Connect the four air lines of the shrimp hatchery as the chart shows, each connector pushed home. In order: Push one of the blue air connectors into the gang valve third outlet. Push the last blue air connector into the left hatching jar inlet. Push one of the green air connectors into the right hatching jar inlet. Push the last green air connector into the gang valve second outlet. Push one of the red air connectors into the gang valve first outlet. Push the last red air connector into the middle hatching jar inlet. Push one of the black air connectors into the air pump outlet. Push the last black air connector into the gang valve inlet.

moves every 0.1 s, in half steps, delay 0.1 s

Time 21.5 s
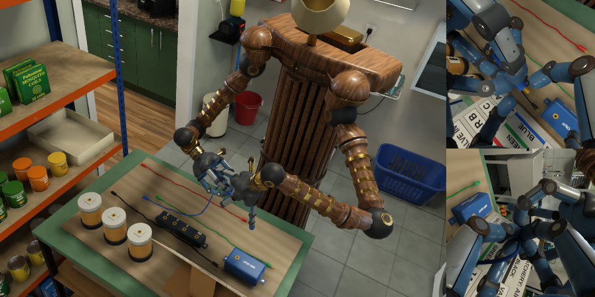C541 R536765502568536436470434431008t500485675i512500674m500512673r485500674e500796635 L539770497461585536568500573032t500528663i629500669m500477663r359500662e664744457

Lt500496500i520500485r495500496
Li521500483
L499494508i523500481
Rm499477484r529498479 L501494508i525500478
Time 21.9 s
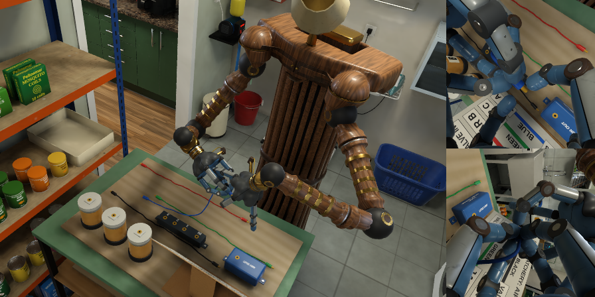C541 R536765503568536436470434431008t500485675i512500674m500512673r485500674e500796635 L539771497461585536568500573028t500524663i633500668m500477663r355500658e664744457

L503494510i523500479
L509490507i525500478
L516484500i526501476
L531468491i524501477
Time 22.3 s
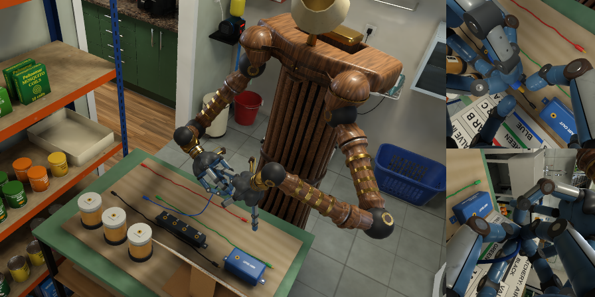C541 R536765503567536436470434431008t500485675i512500674m500512673r485500675e500796635 L541770497461585536568500574027t500524663i642498661m500477663r354500658e666744457

L552448487i517503480
L568440499i514502481e554474504
L576446524i496500505e559478508
L582462545i491500510e563490517
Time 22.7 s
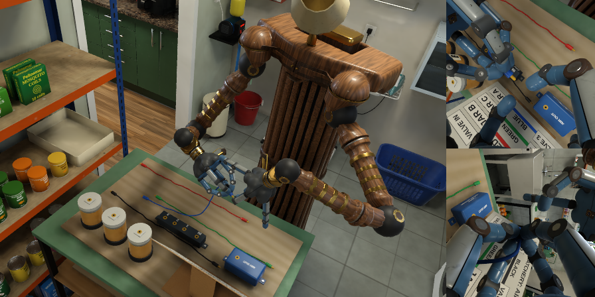C541 R537766502568536436470434431008t500485675i512500674m500512673r485500675e500796635 L553759496460584536568501574027t500524663i658500644m500477663r354500658e678739459

L585480553i491500510
L566492545i495500505
L530498523i498500502
hold
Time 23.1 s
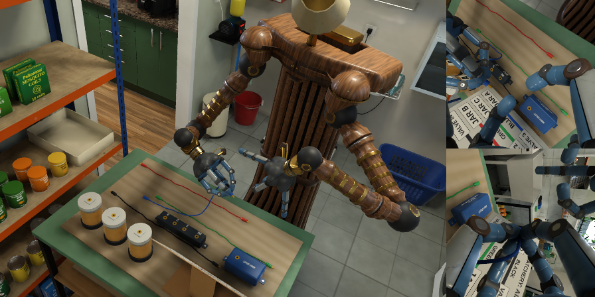C541 R537766502568535436470434431008t500485675i512500674m500512673r485500675e500796635 L568755505459584536568501574027t500524663i646500657m500477663r354500658e689741464

hold
hold
Ri475498482m500478485r529498478
hold
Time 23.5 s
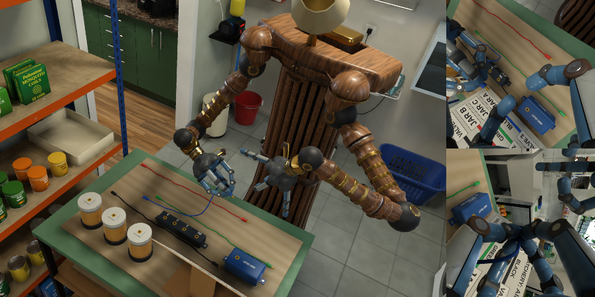C541 R537766502568536436470434431008t500485675i512500674m500512673r485500675e500796635 L568756505460584537568500573027t500524663i646500657m500477663r354500658e689741464

L503496506
hold
hold
L500500504
